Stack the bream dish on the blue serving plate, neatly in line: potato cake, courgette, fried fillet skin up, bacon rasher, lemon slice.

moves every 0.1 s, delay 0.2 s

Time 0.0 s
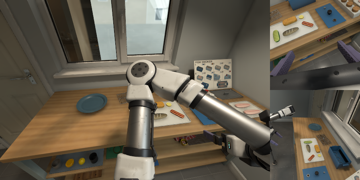C534 R579588308513565575599495487110e506538325

hold
B505500500
B518500500
B535500500
B548500500
B553500500
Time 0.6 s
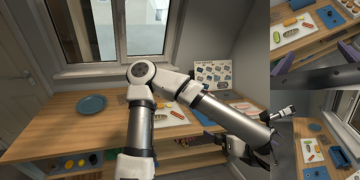C534 R579588308513565575599495487110e506538326

B550500500
B539500500
B522500500
hold
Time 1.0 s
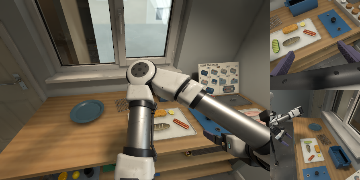C534 R579588308513565574599495487110e505538322

hold
hold
hold
hold
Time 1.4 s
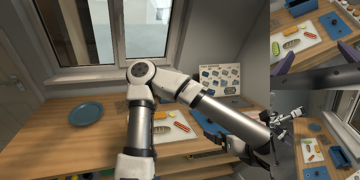C534 R579588308513565575599495487110e506538325

hold
hold
R497503507499503500500
R493507516498507501460
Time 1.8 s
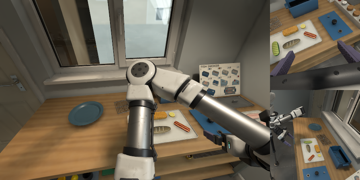C534 R579588308513565575599495487110e506538325

R491511528497511501460
R490514536497514501460
R487517543497516501500
R483519545497518502500
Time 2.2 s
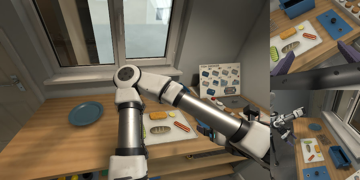C534 R576592318523568569596495473110e488546328

R477520543496519502470
R472520539496520503500
R473521538496520503500
R476522540497520503500
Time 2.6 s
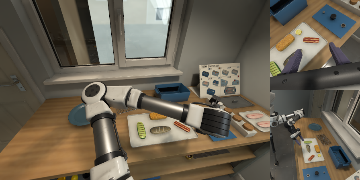C534 R567600336537573557586496449067e458563324

R478523542497519504500
R478523542498519504500
R478523541498520504500
R478524541498520504500
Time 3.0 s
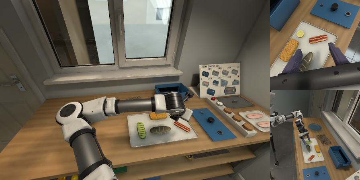C534 R558610353547578542569497427067e442576315

R478525541498519505500
R478527540499519505500
R479529539499520505500
R480530537499519505500
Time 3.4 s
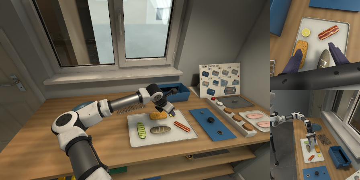C534 R550619368552581527549498413067e439582313

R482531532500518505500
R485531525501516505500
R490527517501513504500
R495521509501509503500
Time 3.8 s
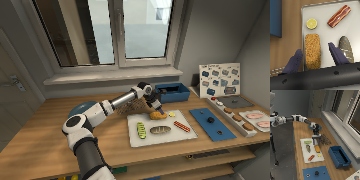C534 R541633383551585510521499402067e445591317

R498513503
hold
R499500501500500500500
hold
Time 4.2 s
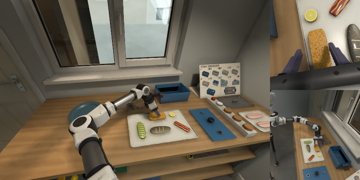C534 R540640385550586507513500401067e447593318

hold
R496493496
R490488492500500500503
R480490484
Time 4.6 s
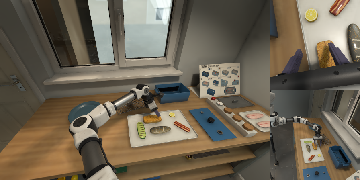C534 R540639385550586506513500401067e447593318

R473499479
R476509481
R485514488
R494510495
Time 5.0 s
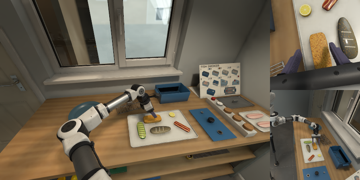C534 R530637378550586507513500401070e437593311

R498504499
hold
hold
R506507501500499500500
R511514502
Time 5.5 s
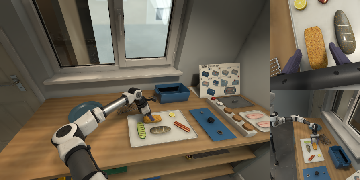C534 R528640377550586507513500401070e436595309

R509518501
R503517501
R500514500
R500511500
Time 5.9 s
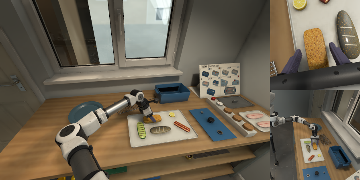C534 R531646377550586507514500401070e438598310

R500507500
hold
hold
R500499500500500501478
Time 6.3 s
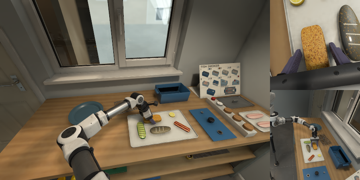C534 R531650377550586507514500401070e438599310

hold
R500500500
hold
hold
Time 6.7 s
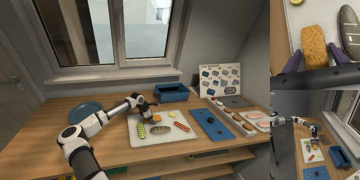C534 R531649377549587507514500401059e438599310

hold
hold
hold
R500492500
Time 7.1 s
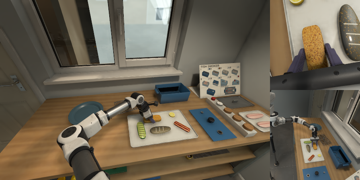C534 R531649377549587507514500401050e438599310

R499484500500499500500
R493475502500494500500
R485470503500489499500
R473470505500485499500
R463473507500482500500e479487479
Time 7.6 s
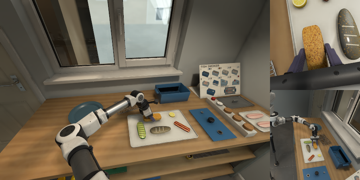C534 R529642378549587510519500402049e436594309

R456479508500481500500e479492476
R453483508500481500500e479492474
R451487508500481500500
R451489508500481500500
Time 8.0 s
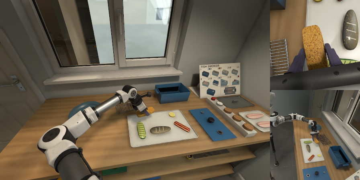C534 R514633380545587522544500410050e427590299

R451491508500481500500
R451492508500481500500
R450493507500481500500
R449495507500481500500
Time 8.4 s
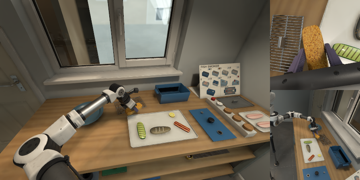C534 R493628384537587533567500425050e420587289

R449497507500481500500
R450498508500481500500
R450498507500481500500
R449499507500481500500
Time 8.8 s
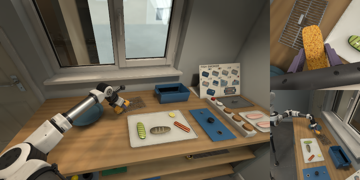C534 R472627387527587542585500447050e416585281

R449501507500481500500
R449502507500481500500
R449503507500481501500
R449504506500481501500
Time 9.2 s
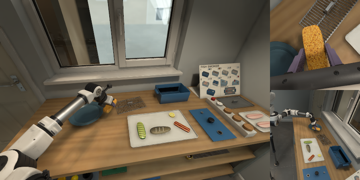C534 R451627390515587548596499472050e414583277

R449507506500481500500
R450509506501481500500
R451512506501481500500
R453514505500481500500
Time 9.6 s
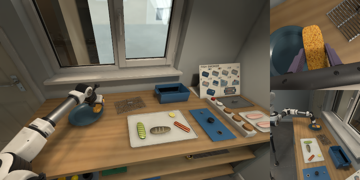C534 R430629393501587550600499499050e414583275

R459519504500483500500
R467522503500485501500
R479522502500488501500
R489517501500491500500
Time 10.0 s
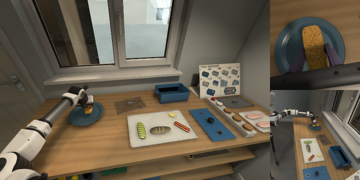C534 R411636395488587548597499524050e415585277

R496510501500495500500
hold
R501500500
hold
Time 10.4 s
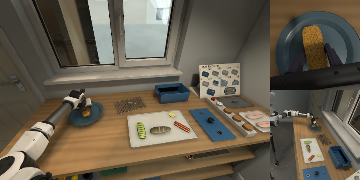C534 R407643396483587547594500535050e415587279

hold
hold
R499509497
R499517495
R499517496
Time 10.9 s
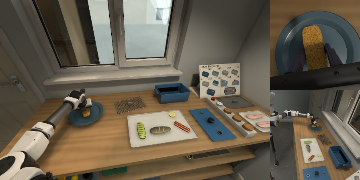C534 R407643396483587547594500535049e415588278

R499510498
R499506499
R500504500501500500520
hold
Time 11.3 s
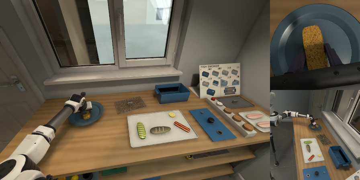C534 R406649394483587547594500535049e415591277

hold
hold
hold
hold
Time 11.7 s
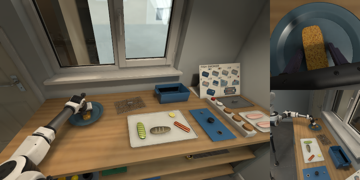C534 R407650394483586547594500535069e415591277

R500491500
R502480499500500500494
R509471496
R518468492499501500500
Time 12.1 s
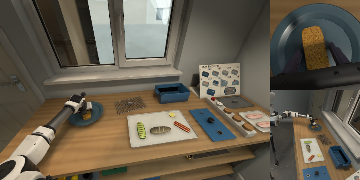C534 R407646394483586547594500535069e415589277

R532470488499503500500
R544475484499503500500
R551482481499503500500
R553486480499503500500e498492493
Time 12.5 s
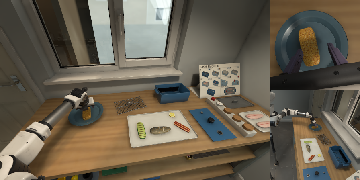C534 R419634389484587547595500532063e413582273

R554490479499503499500
R554493479499503499500
R554495479499503499500
R555497479499503500500
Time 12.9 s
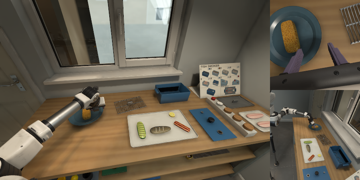C534 R441628381486587547596500528063e413578271

R555499479498503500500
R556500479498503499500
R555502479499503499500
R554504479499503499500
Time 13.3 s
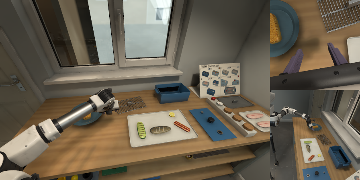C534 R464627372488588546597500524063e414576275

R554506479499503500500
R555509479499503500500
R554512480499503500500
R552515480499503499500
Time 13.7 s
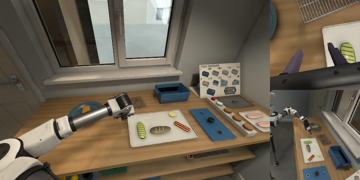C534 R486629363490588546598501520063e418575285

R546520482
R538523485499502500500
R525524491499502500500
R513521495
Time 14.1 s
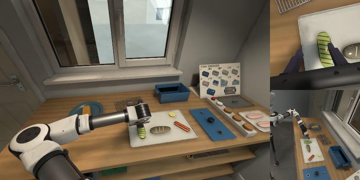C534 R505637355492589546598500517063e426579298

R505513498
hold
hold
hold
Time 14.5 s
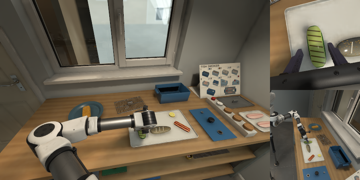C534 R509643354492589545599500516063e428582301

R499506507500502500500
R499512513500503500500
R499514510
R500512503
R500509500
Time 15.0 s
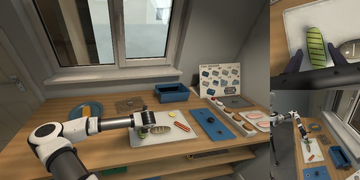C534 R509645356493589545599500514063e428583301

R500507500
hold
hold
hold
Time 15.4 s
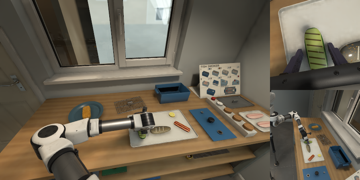C534 R509650357494589545599500514063e428586301

R500500500500500500482
hold
hold
hold
hold
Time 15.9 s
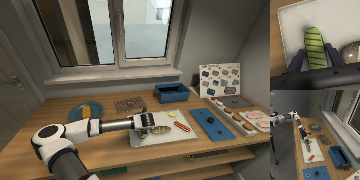C534 R509650357494589545599500514049e428586301

hold
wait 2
R500492500
R499483501
R492474503500499500500
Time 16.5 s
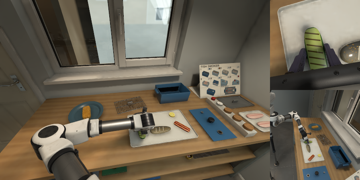C534 R509650357494589545599500514047e428585301

R482469506500498500500
R468469511500497500500
R456473516500497500500
R450478518500497500500
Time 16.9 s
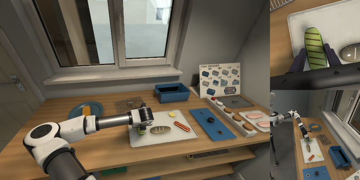C534 R504638359493589545599500515047e424579296

R448482519500497500500
R447487519500497500500
R446490519500497500500
R446492519501496500500
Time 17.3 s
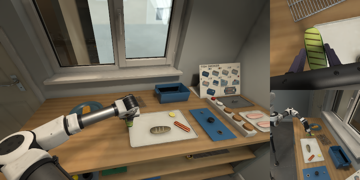C534 R483630367491589545598500520047e417575283

R446493520501496500500
R446495520500497501500
R446496519500497501500
R446498519500496500500
